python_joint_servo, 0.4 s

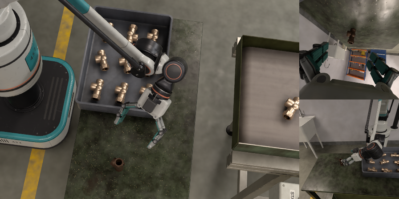R joints 15 46 133 -51 101 -81, 587 -353 150, -40 -68 -61, 87 -50 0, 120. Torso joints 24. Camera 609 -768 1475, 1 38 -93, 99 11 6
arm.servo_j([0.270, 0.802, 2.330, -0.895, 1.770, -1.412])
arm.gripper.move(0.120)
torso.move(0.024)

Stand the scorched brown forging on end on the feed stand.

finish()
